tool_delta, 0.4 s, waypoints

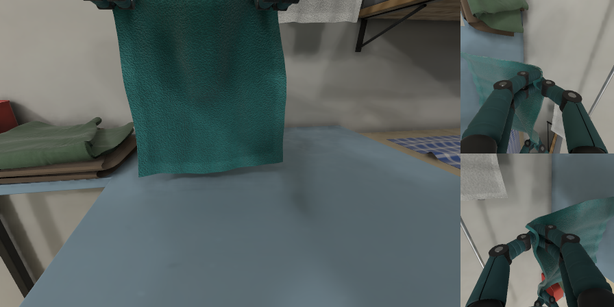R 52 -85 343, -12 47 87, 6 88 -47, 0, tips 0 -8 145, 12 3 147, -12 3 147. L -136 -81 313, -11 47 88, -7 -88 47, 0, tips 0 4 146, 12 -4 147, -12 -4 147. Base. Head -8 23. Camera 980, 0 39 92, 100 0 0

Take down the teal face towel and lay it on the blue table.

R499553649483500500500t500528482i500477486m500477486 L503446648517500500500t500470480i500523486m500523487 B500500500
